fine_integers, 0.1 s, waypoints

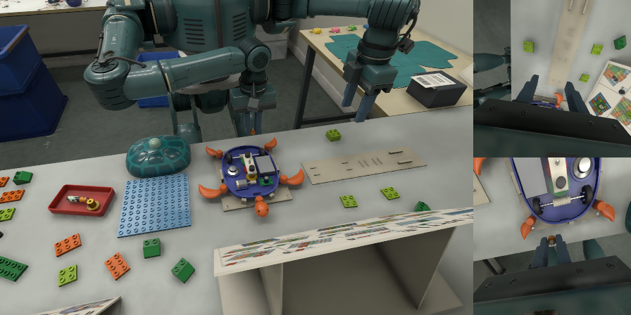R 345 36 869, 0 1 -100, -9 -100 -1, 16. L 464 243 969, -1 0 -100, 100 -10 -1, 53. Base. Camera 874 -155 1316, -68 19 -71, 28 96 -2
34489,3580,86878,-31316,1373,-64,1583,46409,24343,96908,-23246,-21048,90,5294,0,0,0

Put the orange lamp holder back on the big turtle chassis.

39012,1228,88878,-31323,1493,-30,9,46396,24292,96891,-23332,-20990,10,5294,-52,-22,-4
